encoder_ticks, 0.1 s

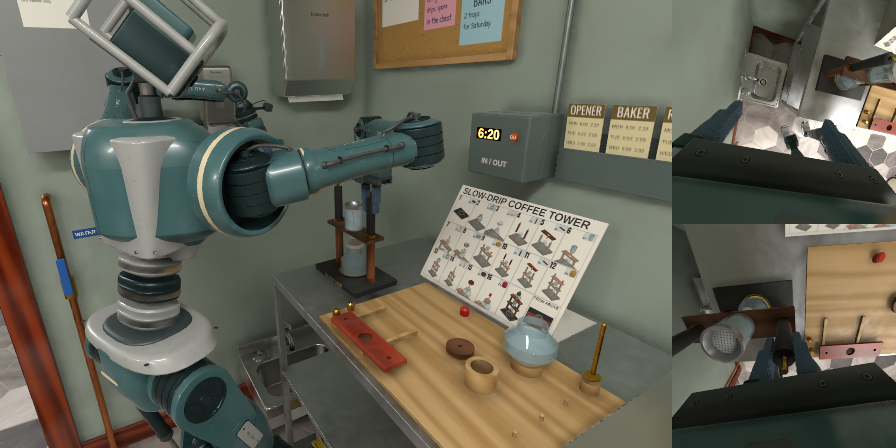R joints 101 38 -98 91 -82 88 67, 504 -181 244, 1 -1 -100, -26 -97 0, 24. L joints 137 45 -130 97 -60 66 -164, 511 226 348, 24 -19 -95, -40 -91 8, 110. Torso joints 437. Base. Camera -385 -722 566, 76 56 -33, 59 -81 -2
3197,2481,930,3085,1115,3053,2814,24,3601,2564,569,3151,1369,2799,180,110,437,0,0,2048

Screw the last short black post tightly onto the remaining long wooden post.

3207,2474,913,3077,1131,3050,3163,13,3601,2565,568,3152,1368,2798,180,110,438,0,0,2048
